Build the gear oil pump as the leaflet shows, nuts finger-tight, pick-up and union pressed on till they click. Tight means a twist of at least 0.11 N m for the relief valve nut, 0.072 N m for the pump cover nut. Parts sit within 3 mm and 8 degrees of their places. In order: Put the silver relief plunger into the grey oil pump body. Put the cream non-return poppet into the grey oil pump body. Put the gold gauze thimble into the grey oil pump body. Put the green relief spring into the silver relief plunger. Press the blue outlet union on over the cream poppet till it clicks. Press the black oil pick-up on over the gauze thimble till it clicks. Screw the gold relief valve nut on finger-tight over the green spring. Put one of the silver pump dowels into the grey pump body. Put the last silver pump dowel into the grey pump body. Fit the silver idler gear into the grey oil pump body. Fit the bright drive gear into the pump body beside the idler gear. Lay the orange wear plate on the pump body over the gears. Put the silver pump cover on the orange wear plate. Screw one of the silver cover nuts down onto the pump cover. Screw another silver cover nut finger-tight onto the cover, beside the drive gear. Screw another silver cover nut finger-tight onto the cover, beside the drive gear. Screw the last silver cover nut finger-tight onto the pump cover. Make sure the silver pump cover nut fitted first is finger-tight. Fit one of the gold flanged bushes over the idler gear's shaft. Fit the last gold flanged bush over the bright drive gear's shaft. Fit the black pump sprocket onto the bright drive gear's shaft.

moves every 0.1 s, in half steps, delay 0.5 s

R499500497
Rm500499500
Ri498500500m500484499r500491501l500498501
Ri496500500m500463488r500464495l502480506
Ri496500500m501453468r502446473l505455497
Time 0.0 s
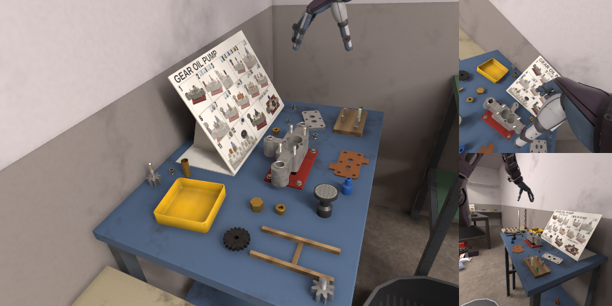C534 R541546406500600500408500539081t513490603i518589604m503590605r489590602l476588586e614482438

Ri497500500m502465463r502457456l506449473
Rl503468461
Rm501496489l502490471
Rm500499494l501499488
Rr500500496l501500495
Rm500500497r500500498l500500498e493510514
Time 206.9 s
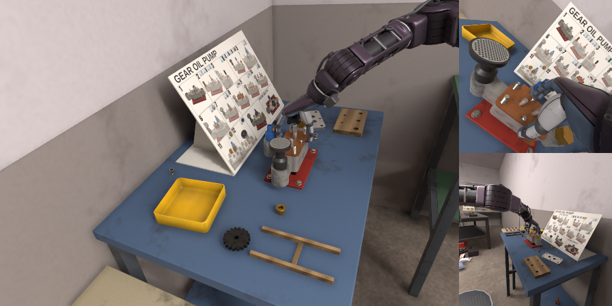C534 R531604418497600494409500541064t513500605i520577606m505578606r492534553l481533547e614549441

R548504609503478499500
R549516611503476499500
R547532610504476501500
R550554612504476501500
R548568609506478499500
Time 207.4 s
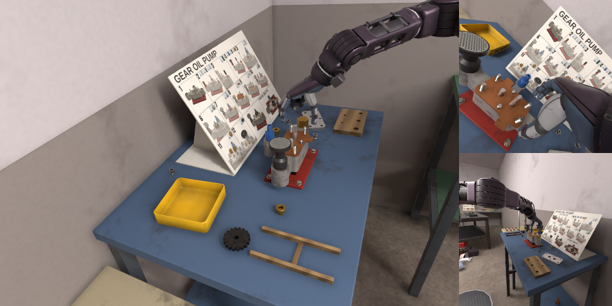C534 R538599434499600496405500530064t513501605i520577606m505578606r492534555l482533549e626546445

R545570602506480499500
R537560585504482501500
R526540555503486499500
R513520528
R504506508
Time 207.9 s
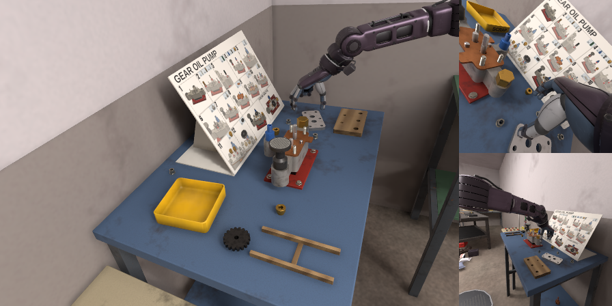C534 R549607459499600498401500513064t513501605i520577606m505578606r492534555l482533549e636549446

hold
hold
R499500497t500498500i500503500m500502500
R498504499t500497500m500503500
R498510499500498500500i500503500
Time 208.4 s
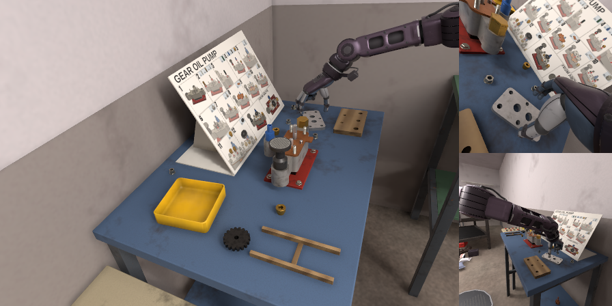C534 R556618476500600500400500502064t513501605i520577606m505578606r492534555l482533549e634554446

R498516499
R499522497
R499526497
R501526498
R501518498
R501508496
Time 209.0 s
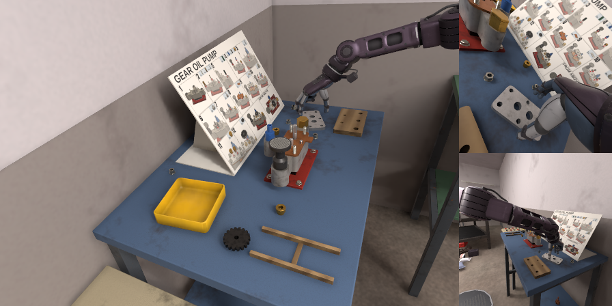C534 R555620476500600500400500501070t513498605i520580606m505580606r492534555l482533549e633555446

R501502496
hold
R501502498
hold
hold
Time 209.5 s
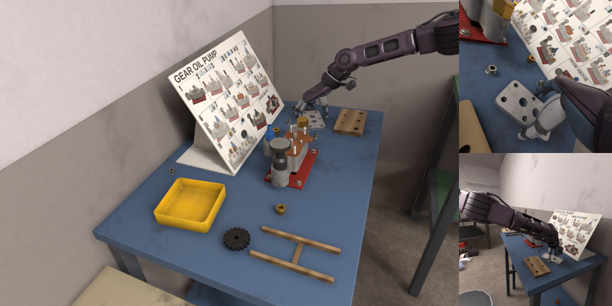C534 R555625476500600500400500501070t513498605i520581606m505580606r492534555l482533549e631558445

Rt500504500i500496500m500495500
hold
Ri500496500
Rt500503500i500496500m500495500
Rt500503500i500496500m500495500
Rt500503500i500496500m500495501
Rt500503500i500496500m500495501
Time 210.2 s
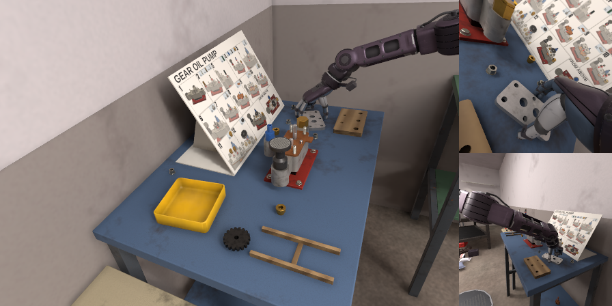C534 R555626476499600500400499501067t513500605i520579606m505580605r492534555l482533549e631558445

Rt499500500i500496500m500495500
Rt500498500i500501500
Rm500495500
Rm500495500
Rt500499500
Rt500510500i500495500m500495500r500500499
Rt501523498i499489499m500490498r500500498l501500498
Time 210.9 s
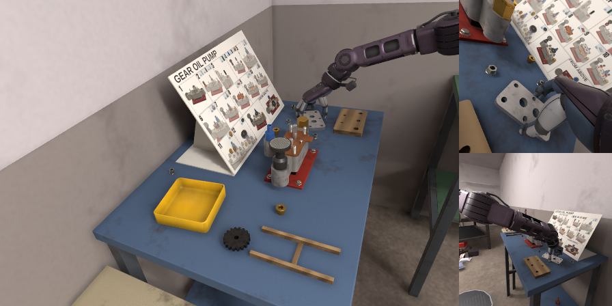C534 R555626476499600500400499501057t513503605i520572605m505574605r492534555l482533549e631558445

Rt502534494i499483498m499484496r500500497
Rt502532495
Rt502534494i499482498m499481496r500500498l500500498
Rr500500498
Rt502534493r500500498l500500498
hold
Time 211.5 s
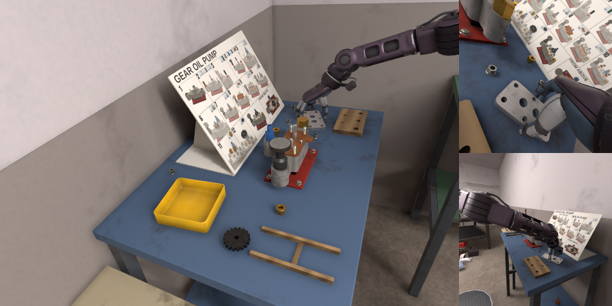C534 R555626476500600500400500501054t513505605i520571605m505571605r492534555l482533549e631558445

R501494498i499483498r500500498l500501498
R499484497
R499458497
R498432492t501534493r500501498l500501499e520466506
R492408473500504500500e526456508
R479400448500510500500e530458505
R467396416500518500500e523462505
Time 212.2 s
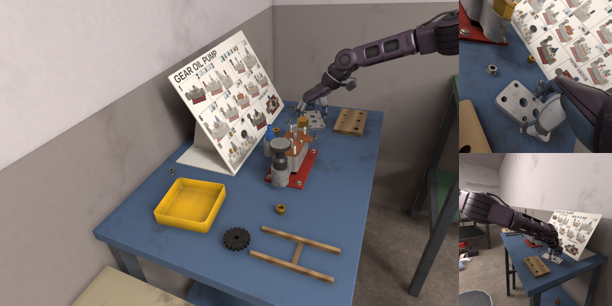C534 R555626476500600500400500501052t513505605i519570605m505570605r492534550l482533545e631558445

R455398391500522500500e506468499
R448402376500526500500e482470498
R447416374500528500500m500482495r500501499l500500499e463470495
R446440371499528502500
R446466371497528501500
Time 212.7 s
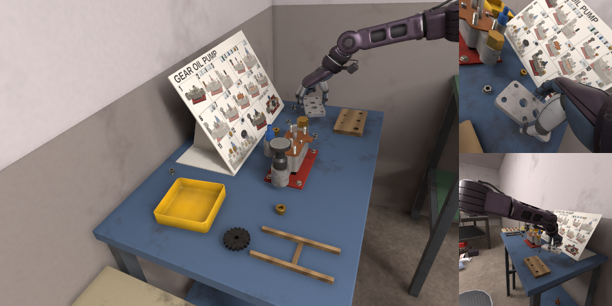C534 R553609471500600500400500504052t513505605i519570605m505570605r492534548l482535543e636550446

R449496378497526501500
R453522390498522499500
R468538419500516500500
R481544449500510500500
R496530478
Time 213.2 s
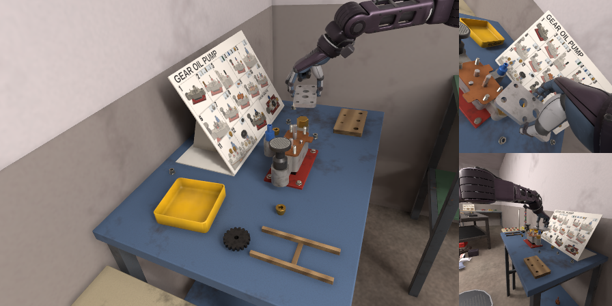C534 R541587442500600501403500525052t513505605i519570605m505570605r492535547l482535543e630543446

R500512493
hold
hold
hold
R501500498498500503500
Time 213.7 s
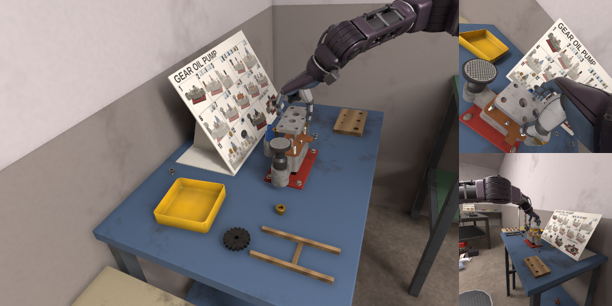C534 R531593419500600500409500541052t513505605i519570605m505570605r492535547l482535542e613543441

R500502500495500504500
R501504498
R501506498
R502510497
R501510498
R501510498
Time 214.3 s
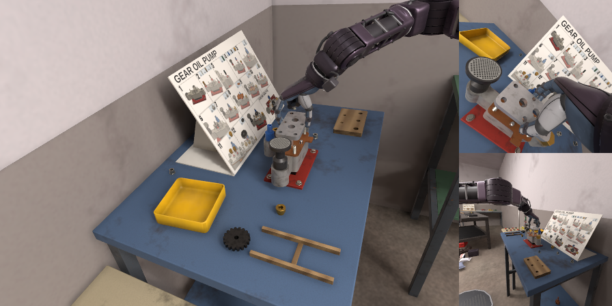C534 R530595418499600499409500541052t513505605i519570605m505570605r492535547l482535542e612544440

R501508498
R502508497
R502508497
hold
hold
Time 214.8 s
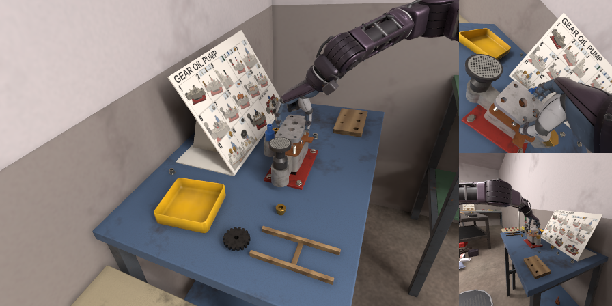C534 R530597418499600498409500541052t513505605i519570605m505570605r492535547l482535542e613545441

R499498497
hold
hold
hold
R501500498
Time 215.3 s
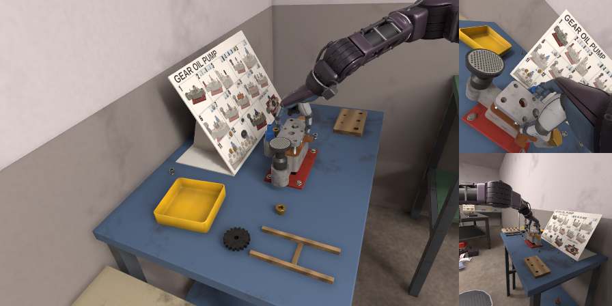C534 R530600419499600498409500541052t513505605i519570605m505570605r492535547l482535542e613546441

R501504498e498498499
R501508498e498498499
R502508497
R504508498
R501510498
R501510498
R501508498
R501506498
